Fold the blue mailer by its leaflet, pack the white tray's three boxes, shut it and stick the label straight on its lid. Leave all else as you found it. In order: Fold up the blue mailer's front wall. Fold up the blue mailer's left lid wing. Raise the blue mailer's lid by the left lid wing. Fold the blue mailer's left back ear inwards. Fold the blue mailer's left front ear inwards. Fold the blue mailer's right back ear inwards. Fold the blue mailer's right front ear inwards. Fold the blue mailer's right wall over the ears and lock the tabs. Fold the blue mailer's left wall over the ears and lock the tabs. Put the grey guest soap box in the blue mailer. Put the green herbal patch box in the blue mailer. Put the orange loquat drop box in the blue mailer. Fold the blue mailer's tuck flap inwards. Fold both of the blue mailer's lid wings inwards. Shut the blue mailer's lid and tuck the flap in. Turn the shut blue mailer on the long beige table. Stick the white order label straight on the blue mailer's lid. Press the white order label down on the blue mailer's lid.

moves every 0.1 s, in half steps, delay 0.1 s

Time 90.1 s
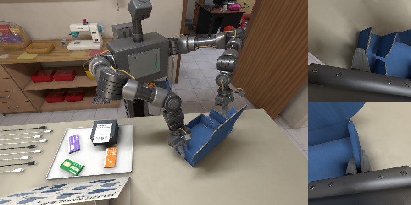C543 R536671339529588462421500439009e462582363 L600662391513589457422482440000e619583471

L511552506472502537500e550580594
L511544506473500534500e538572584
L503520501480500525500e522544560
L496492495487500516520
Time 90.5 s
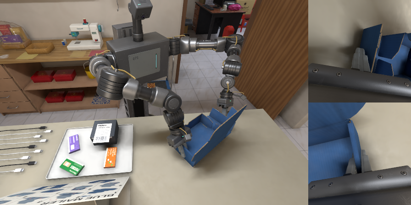C543 R536671339529588462421499439009e462582363 L601670393494581442429456445000e627596486

L492474490
L489464489499500503540
L489462487501500497535
L485460484503500497540
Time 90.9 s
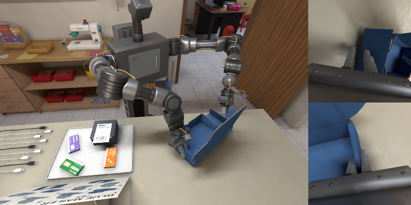C543 R536671339529588462421499439009e462582363 L600666392491579439431451447029e628597490

L479464480503500497528
L471470475501500497514
L459474467498500501500
L449476458496500506500
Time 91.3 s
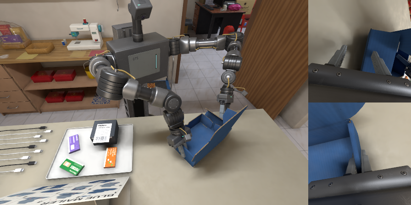C543 R536671339529588462421500439009e462582363 L596659388492580440430453446064e626592486

L446486457490502517500
L450496460482502524495
L459504467482500524500e509538507
L467506472486500519489e503528497
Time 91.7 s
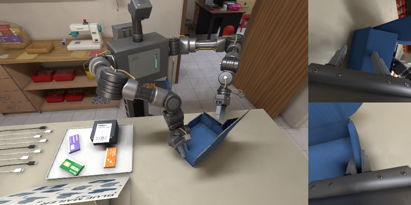C543 R536671339529588462421500439009e462582363 L587656381483573433436441451059e625594482

L471506475497500503500e492502475
L471510475510500487504e475474443
L473510476524500467500
L479516480533500453504
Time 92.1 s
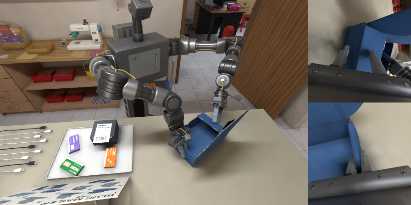C543 R536671339529588461421499439009e461582363 L582657377483573433436440451052e624595478

L489516483535498447500
L497520486532498451500
L504520488525496456500
L508522488521498461495
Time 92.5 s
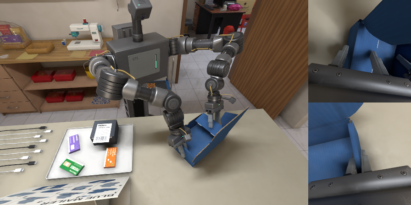C543 R536671339529588462421500439009e462582363 L579660374508586450423474442056e611583457

L512522491517498467500
L510526494512498476489
L509528496507498484500
L510534498505500491490
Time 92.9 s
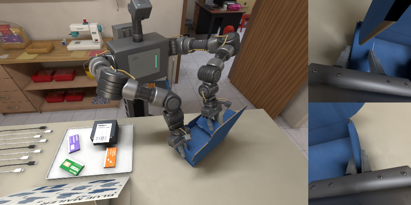C543 R536671339529588462421500439009e462582363 L580664373526587459421495439046e599580445

L512534502506500493500e490510487
L510534503505500496490
L510526505
L509522505502500499490
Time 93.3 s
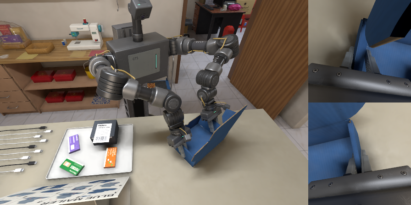C543 R536671339529588461421500439009e462582363 L582669374530587461421500439028e597582442

L514518507502500499490
L513512506501500502479
L511508506
hold
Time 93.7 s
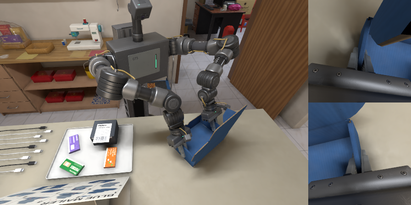C543 R536671339529588462421500439009e462582363 L584670375529587461421500439009e599583443

L504504500
hold
hold
hold
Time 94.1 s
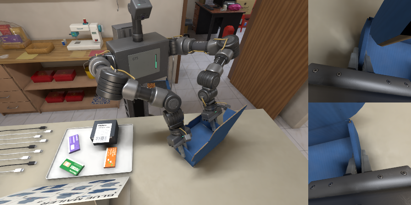C543 R536671339529588462421500439009e462582363 L584670375530587461421500439008e599583443

hold
hold
hold
B500500493
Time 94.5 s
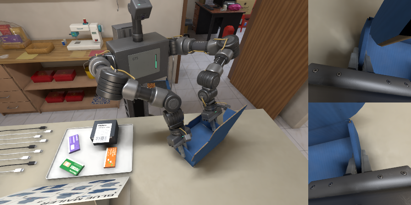C543 R536671339529588462421500439009e462582363 L584670376530587461421500439008e599583443

B500500478
L500504496 B500500458
R491514495500500500500 L493504492 B500500443
L489504489 B500500437
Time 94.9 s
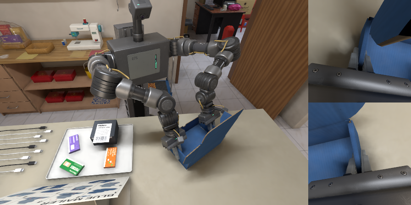C543 R526671335526588460416500445009e455583364 L576670368527587459416500445008e596583437

R491514495 L493504494500500500500 B500500440
B500500452
R500514500 B500500469
R502514499
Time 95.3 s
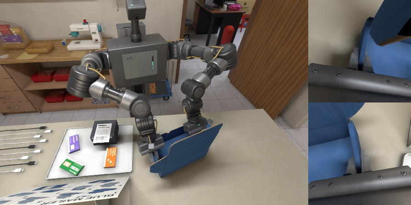C543 R499671328520588456409500459009e433582368 L554670352520587456409500459008e585583416

R502514499 L504504499
hold
L504504499
hold
hold
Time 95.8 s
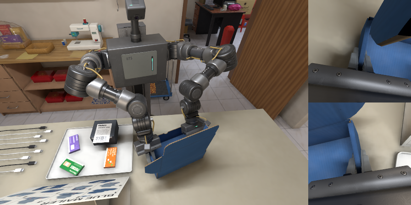C543 R497671328519588456408500460009e430582369 L552670351520587455408500460008e583583414

R502502499500500500506 L502502499500500500509 B500500500
hold
hold
hold
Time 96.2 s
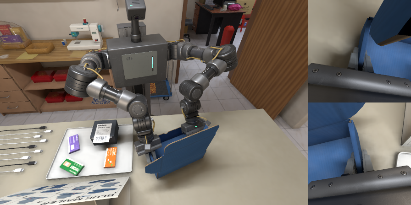C543 R498671328519588456408500460015e431582369 L553670351519587455408500460009e583583414

L500506500
R498500501 L499518503
R497500503 L500528504
L500532504503500501500
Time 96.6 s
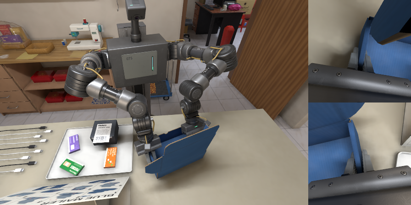C543 R497671328519587455408500460015e430582369 L553671352520587455408500460009e583583414

L499536503
L500538500
L502540499
L501542497
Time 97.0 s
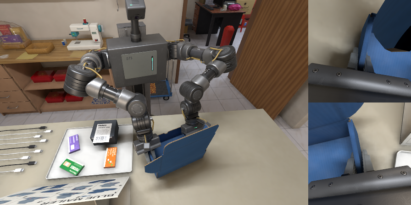C543 R497670329519587455408500460015e430582369 L552673352518589458408500460010e584584413

R502504495500500500494 L503542497
R502504495 L503542497
hold
R500504496502500499497
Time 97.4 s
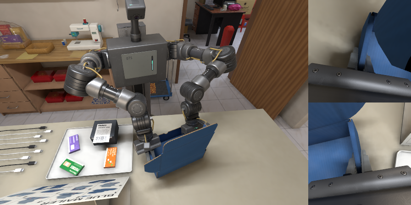C543 R497670329519587455408500460010e430582369 L552673353517590460408500460010e584585413

hold
hold
L504540494487500494514
hold
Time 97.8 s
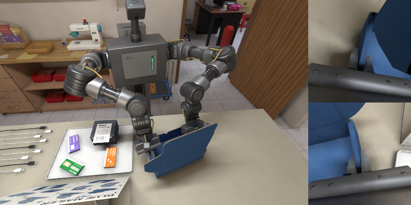C543 R497670329520587455408500460009e430582369 L552673353517590460408500460010e584585413

L505538496
hold
R502508495 L507532495
R500520496 L507518495
R500530496 L507504495
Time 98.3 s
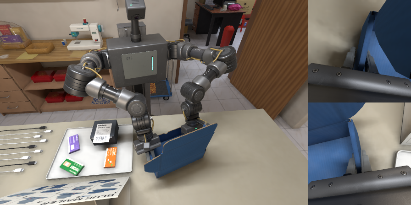C543 R497670329520587455408500460009e430582369 L552674353516591461408499460024e584585413

R500540494 L504490494
R500550494 L499470503
R500556494501498502507 L490436519491500495500
R500554496 L489408537495502498500e503426529
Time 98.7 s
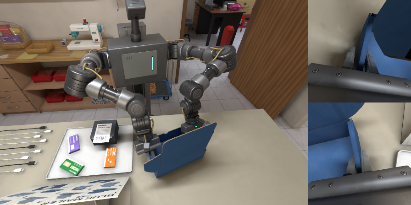C543 R497671329520587455408500461010e430583368 L552671353518589457408500460024e584584414

R500554494 L494396545497504499500e507406545
R502550493497498499514 L512400551497508499517e519398564
L537410554499512498500e545416581
R502536488 L560418554499516498500e572442596
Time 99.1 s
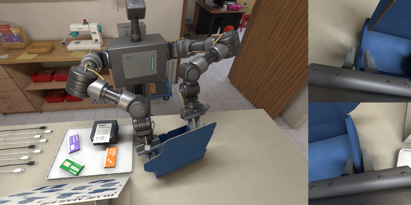C543 R497673329518590459408500461023e431584368 L551652363518587454407500463024e586568422

R501522487 L575424548500518500500e587464605
R503506486 L581424541498518501500
R503492486 L582418532498516501500
R500472496 L581414526497516499500
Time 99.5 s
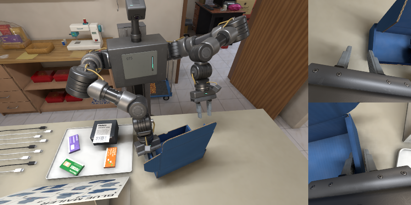C543 R497673329517590460408500460024e431584368 L563636373513586451404500473041e600559441

R490440519492500497500 L580412522497516499500
R479412540e468430517 L568424520497516499500
R466404550e457422521 L542452514
R448418548e442430521
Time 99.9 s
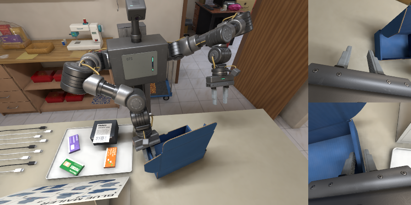C543 R495663332519588456408500460024e427577370 L578620378508585448401499484041e612559460

R423448539e422450516
R400474531503500501500
R390490526505500502500
R386494528505498502540
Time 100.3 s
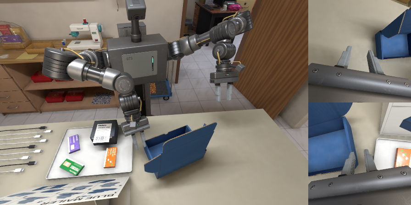C543 R482651340519587455408500460024e413566373 L580618378507585448401500485041e613558462

R385498526506498504540
R385500526506498504540
R387502523508500503539e391502530
R387500525507500502500e388504538
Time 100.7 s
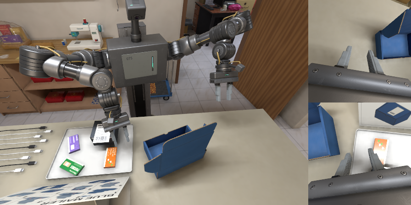C543 R461650344518589458409500459051e392566376 L580618378507585448401500485041e613558462

R387500525507500502500e390510543
R387498525505498502500
R387500523506498504500
R388500523506500504500
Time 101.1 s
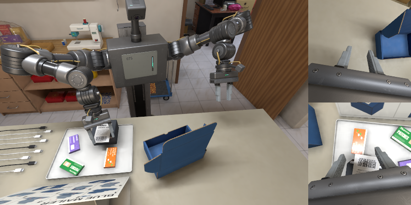C543 R439650349518591462409500459076e369567384 L580618378507585448401500485041e613558462

R387498525506500504500
R387498525506500504500
R387498525505498502500e411544574
R387500523505500502500e417544578
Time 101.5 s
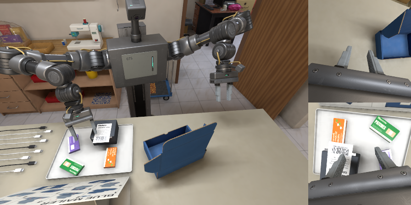C543 R417650353516592465409500458076e349574396 L580618378507585448401500485041e613559462

R389500524505500502500e423552578
R403500521505500502500
R442500512
hold
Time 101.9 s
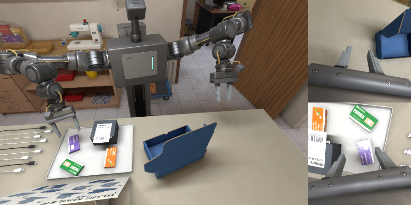C543 R396650358516594468409501458076e334584410 L580618378508585448401500485041e613559462

R500500500
R502500499501500502500
hold
hold
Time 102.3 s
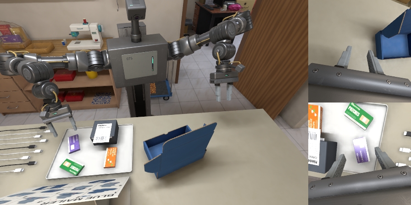C543 R394650358515594469410500457076e332586412 L580618378508585448401500485041e613558462

hold
hold
R501498502
R499496503
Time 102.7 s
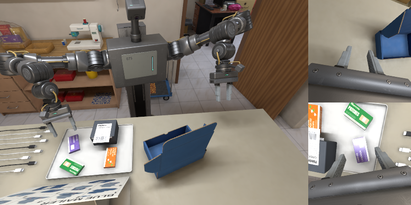C543 R393650358515594469410500457076e333586412 L580618378508585448401500485041e613558462

R499496503
hold
hold
R502540499
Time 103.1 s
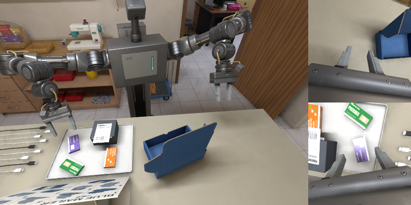C543 R393649359515594469410500457076e332586412 L580618378508585448401500485041e613558462

R504580499501502502500
R502604499
R502596499500502500500
R500580500
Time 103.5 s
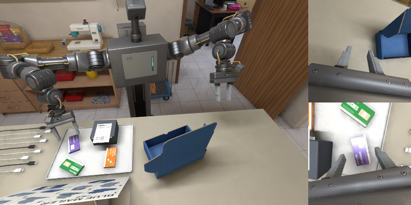C543 R394661358514594470409500458076e333590410 L580618378508585448401500485041e613558462

R501558502e498536494
R500532500e496522500
R500514500e496514501
hold
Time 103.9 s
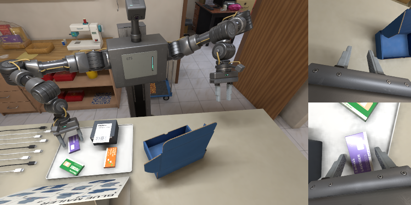C543 R394673359514594469409500459076e332596408 L580618378508585448401500485041e613559462

R501500502500500500496
hold
R500498500500500500496
hold
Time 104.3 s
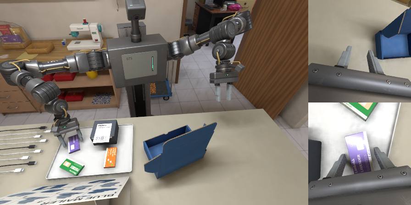C543 R394674359514594469409500458072e332596409 L580618378508585448401500485041e613559462

R500500500500500500496
R500500500
R500500500500500500496
hold
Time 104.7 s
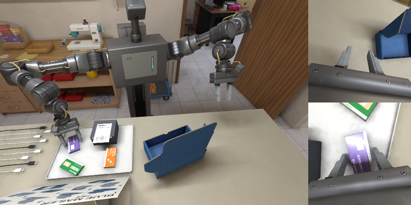C543 R394674358514594469409500458065e332596409 L580618378508585448401500485041e613559462

R500500500500500500496
hold
R500500500500500500496
hold
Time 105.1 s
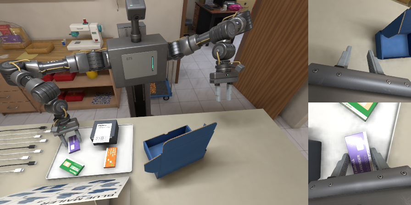C543 R394674358514594469409500458057e332596409 L580618378508585448401500485041e613559462

R500500500500500500496
hold
R500492500
R500456500
R502416499500500500496
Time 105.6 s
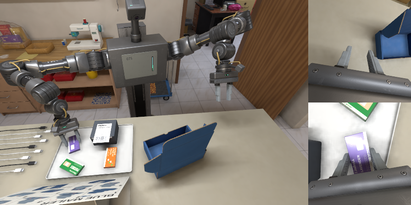C543 R394673358514594469409500458052e332596409 L580618378508585448401500485041e613559462

R506388500
R517386500e517444493
R546406497e535430473
R579432493e557414454
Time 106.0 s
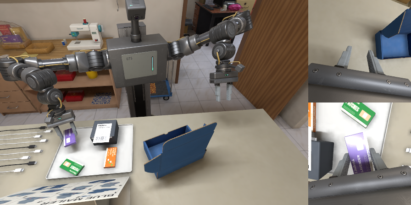C543 R395655358514594469409500458051e333590409 L580618378508585448401500485041e613559462

R603464489e577412439
R613486487e589422432
R617500490e597440429
R617504490499500498500e603454429
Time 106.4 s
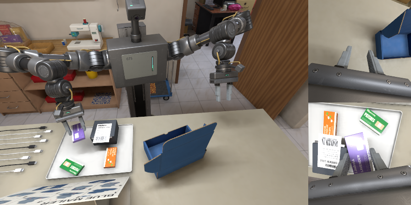C543 R412646357513594469409499459051e347574399 L580618378508585448401500485041e612559462

R616504489e607462434
R616502489e612468441
R617502490e612474447
R619502490e617478454
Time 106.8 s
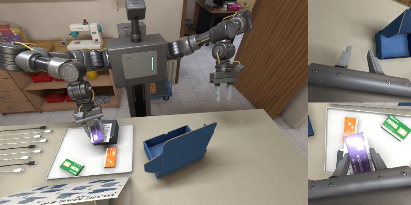C543 R434647355514594469409500459051e367566386 L580618378508585448401500485041e613558462

R617502490
R616502489499502498500
R614502489
R614502489
